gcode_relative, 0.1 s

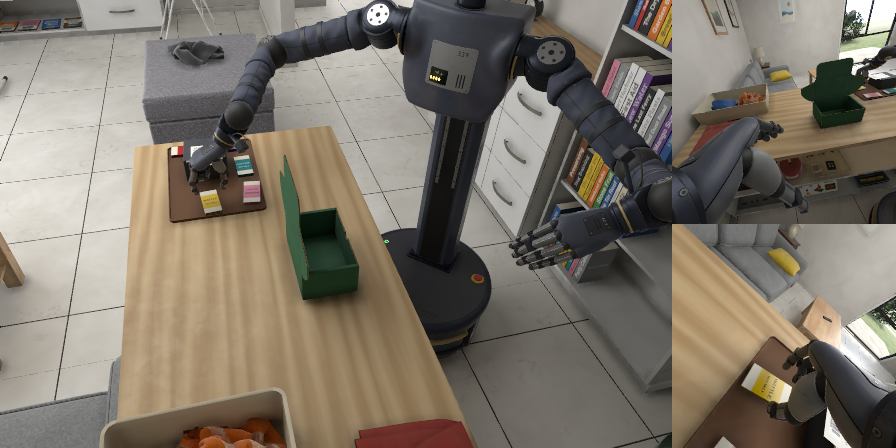R 575 -464 59, 0 0 -100, 77 -64 0, 35, tips 15 12 124, 15 81 126, 6 43 74, -10 40 66, -22 39 59. L 561 361 264, -18 -47 -86, -81 57 -14, 96, tips 15 12 123, 21 -106 124, 4 -106 125, -13 -107 122, -28 -104 102. Base. Camera 1366 372 927, -65 -36 -67, -51 86 3

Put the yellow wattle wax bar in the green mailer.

T1 G91 G1 X0.9 Y-1.2 Z-5.4 A0.0 B0.0 C0.0 S34.7
